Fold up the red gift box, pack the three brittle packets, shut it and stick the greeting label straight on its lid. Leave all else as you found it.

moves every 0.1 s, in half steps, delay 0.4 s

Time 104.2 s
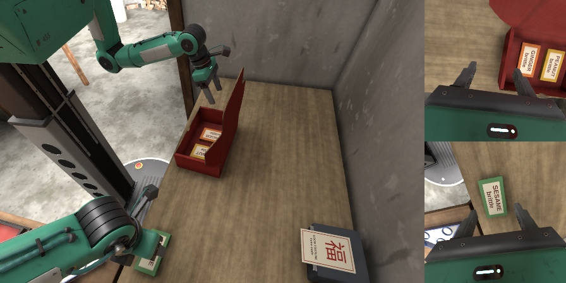C551 R456639280502600507596500471073e391542223 L500629407532594488467499406073e400607445

hold
hold
L499498504
hold
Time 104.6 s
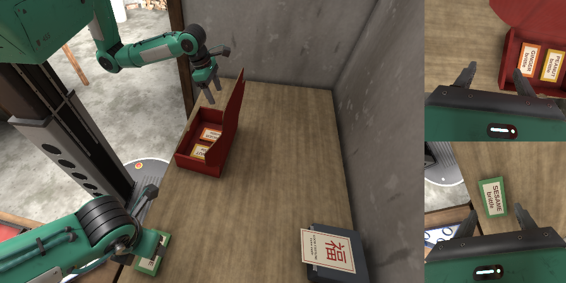C551 R456639280502600507596500471073e391542223 L500629407532594488467499406073e400607445

R498502502
R493532503
R489572506
R491582507
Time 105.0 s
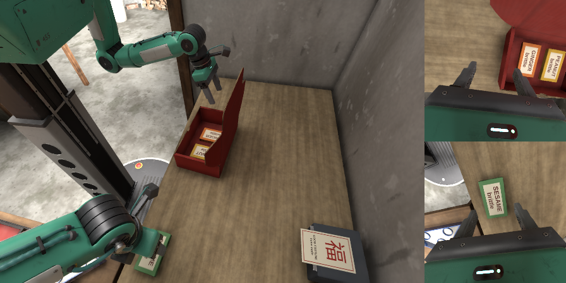C551 R456639280502600507596500471073e392542223 L500629408532594488467499406073e400607446

R495570503500500500497
R496540501
R498514502498500500497
hold
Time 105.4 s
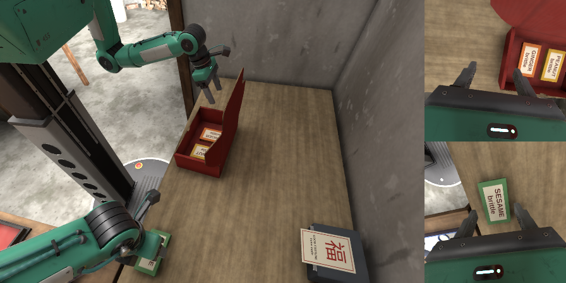C551 R455651281502600507596500471073e392549226 L500629408532594488467499406073e400607446

R500496502500500500497
R498496502
R498498502500500500497
hold
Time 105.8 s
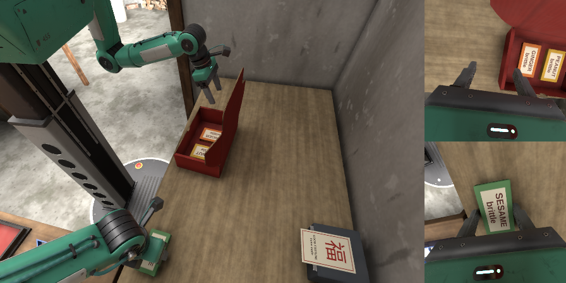C551 R455657281502600507596500471067e392553228 L500629408532594488467499406073e400607446

R500498502500500500497
hold
R500496502
R498472500
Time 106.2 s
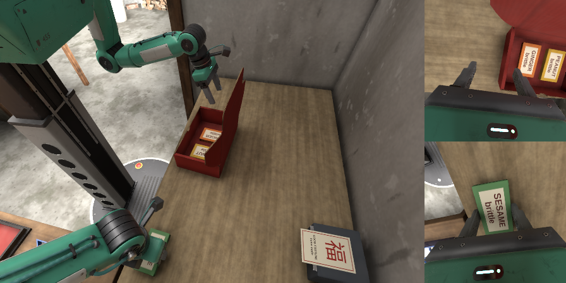C551 R455656281502600507596500471061e392553228 L500629408532594488467499406073e400607446

R498440500
R503420508498508500500
R507416523500518500500
R514436542500536500500
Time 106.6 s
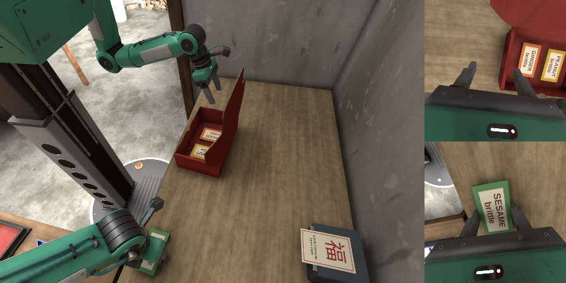C551 R455655281502600507596500471060e392551227 L500629408532594488467499406073e400607446

R520462557500552500500
R524480568500560500500
R526486572500562500500
R527486577500562500500
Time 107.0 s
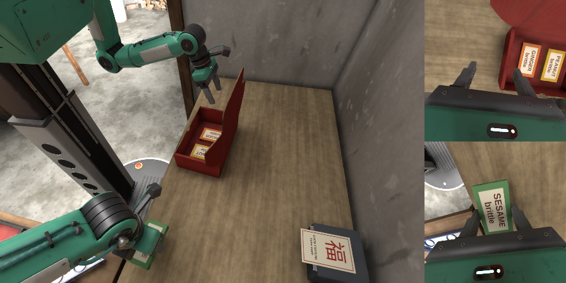C551 R456639285503600506591500458060e392546225 L500629408532594488467499405073e400607446

R525486576500562500500
R526486574500562500500
R526488574500562500500
R526488574500562500500
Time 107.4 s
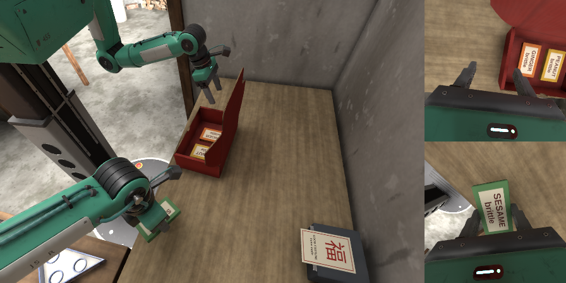C551 R462636300505600505563500423060e396560232 L500629408532594488467500405073e400607446

R526488574500562500500
R526488574498562500500
R525488576498560498500e534564586
R529490581500552498500e540556589
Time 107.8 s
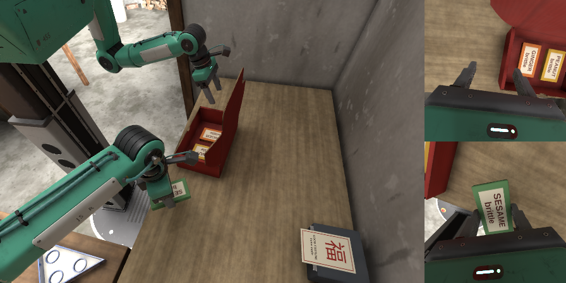C551 R468633315506600502522500402060e402577246 L500629408532594488467499406073e400607446

R532494587500542500500e545550595
R538498599500524500500e552542601
R541504609e560532600
R542506613e563522598
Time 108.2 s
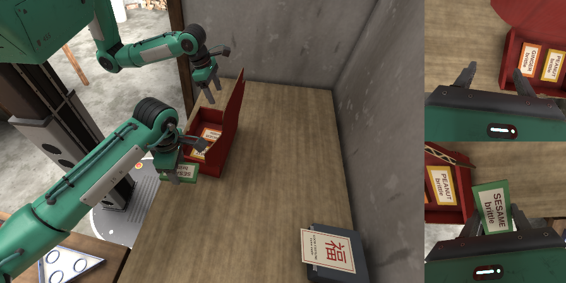C551 R474631332507600498478500402060e409591264 L500629408532594488467499405073e400607445

R542506611500500498500e561514598
R537504596e550506586
R529504581e540502571
R517502549
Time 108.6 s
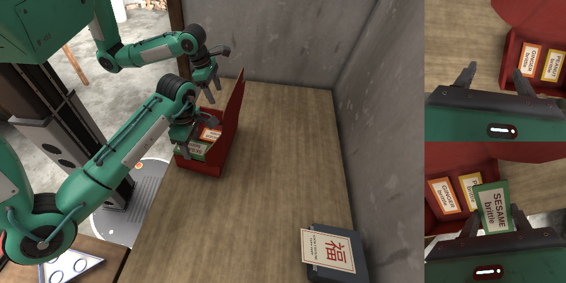C551 R483632354506600497468499405060e422598286 L500629408532594488467499405073e400607445

R505500519
hold
hold
hold
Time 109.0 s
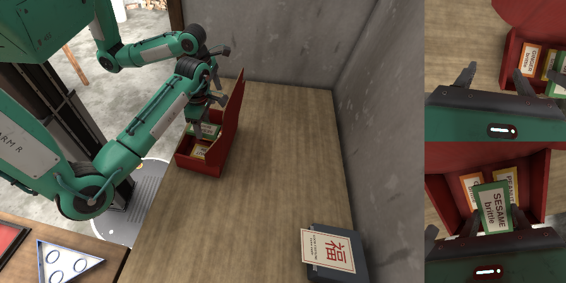C551 R490634371507600497468500405060e430599301 L500629408532594488467499405073e400607446

hold
R498498498
R499498496
hold
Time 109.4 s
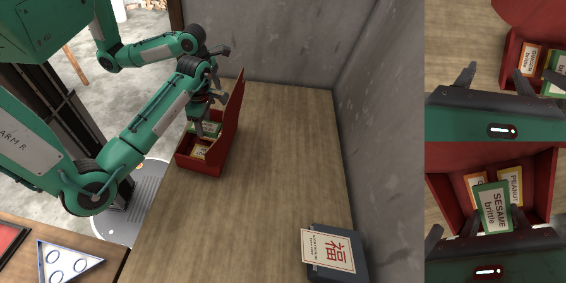C551 R490634371507600498468500405060e430599301 L500629408532594488467499406073e400607446

hold
hold
R508526499
R517554496
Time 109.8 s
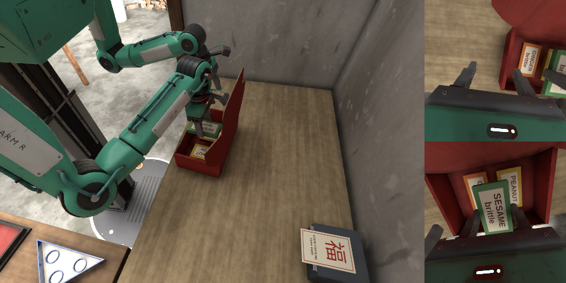C551 R490634371507600498468500405060e430599301 L500629408532594488467499405073e400607446

R517566496500502500500
R512562498
R506550499
R500536498500500500513
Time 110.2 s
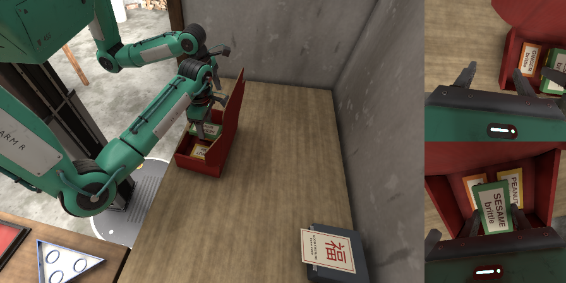C551 R492640370507600497468500405060e430599301 L500629408532594488467499406073e400607446

R498518500
R498506500
hold
R498492500
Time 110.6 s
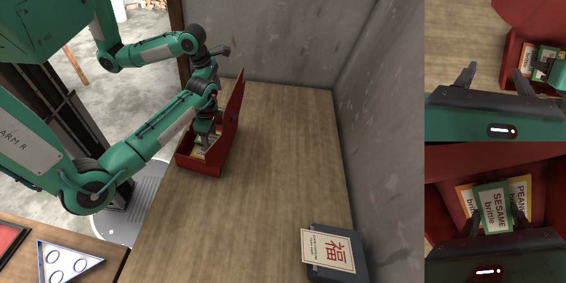C551 R494651370506600497467500406066e428600302 L500629408532594488467499406073e400607446

R494462501499500496500
R490430499499500494500e508494487
R480408485497500492500e506492475
R471402465497500492500e498494461
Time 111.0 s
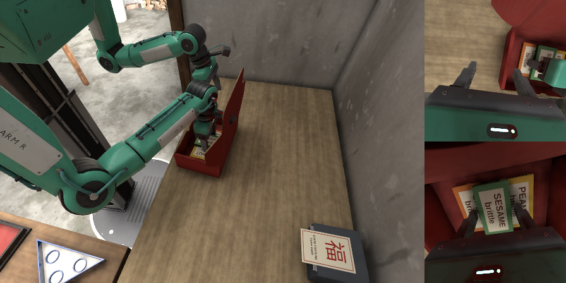C551 R494652370506600497467500406073e428600302 L500629408532594488467499406073e400607446

R457430431499500494500
R448468397
R445484379
R449484381498496500507
